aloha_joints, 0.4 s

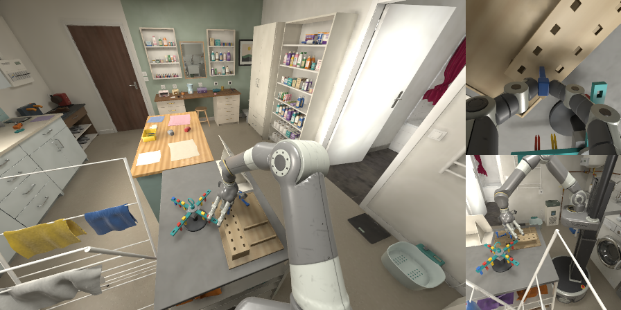R joints -10 39 23 98 -30 57 -130, 552 271 1000, -6 3 -100, -90 44 6, 9, tips 0 -18 176, 30 124 157, 0 15 178, -30 124 157. Torso joints 852. Base. Camera 27 169 1737, 80 12 -58, 14 -99 0
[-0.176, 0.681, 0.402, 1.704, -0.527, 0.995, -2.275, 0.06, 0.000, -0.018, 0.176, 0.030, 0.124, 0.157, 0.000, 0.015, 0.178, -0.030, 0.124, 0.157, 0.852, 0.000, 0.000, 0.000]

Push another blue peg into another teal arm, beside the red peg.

[-0.175, 0.676, 0.404, 1.703, -0.527, 1.002, -2.278, 0.00, 0.000, 0.012, 0.159, 0.030, 0.111, 0.167, 0.000, -0.028, 0.150, -0.030, 0.111, 0.167, 0.852, 0.000, 0.000, 0.000]
